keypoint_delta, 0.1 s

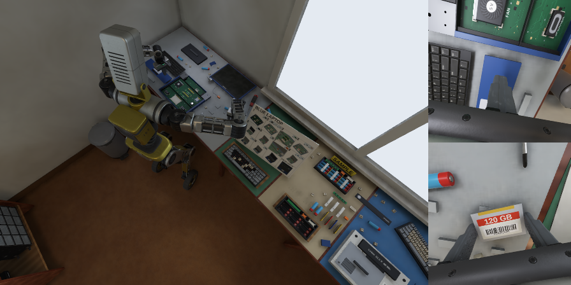R 117 1247 725, 0 100 0, 91 0 -41, 77. L -407 1189 1124, 0 100 0, -75 0 -66, 0. Base. Camera 1268, -2 91 41, 100 2 0

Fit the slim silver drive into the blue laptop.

R500490500509500496491500504 B500500500
